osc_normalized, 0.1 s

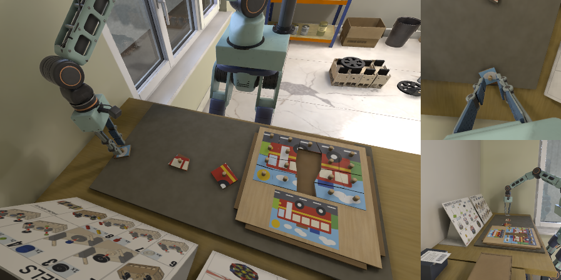R 560 -318 60, 1 1 -100, 94 35 1, 31. Base. Camera 825 151 576, -57 -25 -78, -32 94 -7

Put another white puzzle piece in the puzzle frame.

[0.000, 0.000, -0.030, 0.000, 0.000, 0.000, 0.55, 0.000, 0.000, 0.000]
